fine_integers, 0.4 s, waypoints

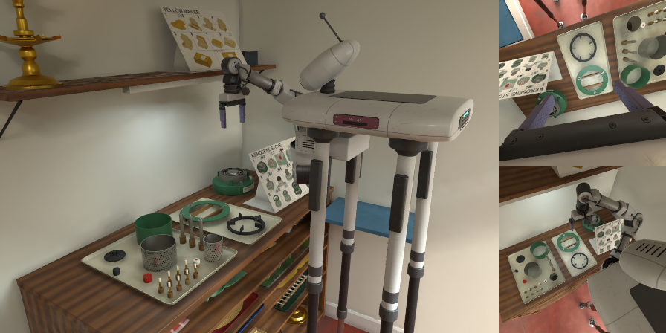R 552 56 1308, 0 0 -100, 0 100 0, 110. Base. Camera -400 1225 1613, 57 -76 -31, -80 -59 -2
55194,5604,130783,8,31411,0,11000,0,0,0

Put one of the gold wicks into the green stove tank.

53375,12947,125134,-340,31413,-32,7000,0,0,0
